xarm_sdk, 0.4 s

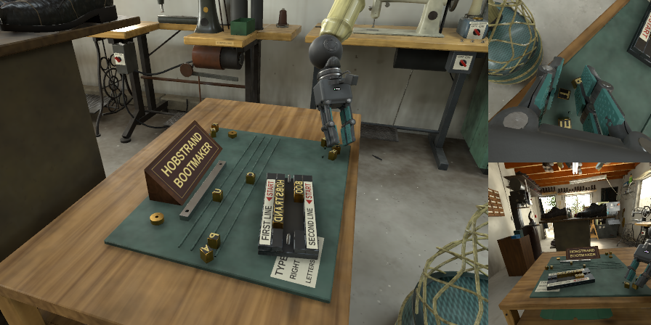R 542 -66 61, -27 58 -77, 91 42 0, 29. Base. Camera 585 729 432, 22 -84 -50, -97 -25 0
arm.set_servo_cartesian([542.3, -66.0, 60.9, -179.9, -39.7, 114.9])
arm.set_gripper_position(222)
base.move(0.0, 0.0, 0.0)

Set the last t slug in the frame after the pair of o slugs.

arm.set_servo_cartesian([542.6, -66.6, 52.8, -180.0, -39.7, 114.9])
base.move(0.2, 0.0, 0.0)
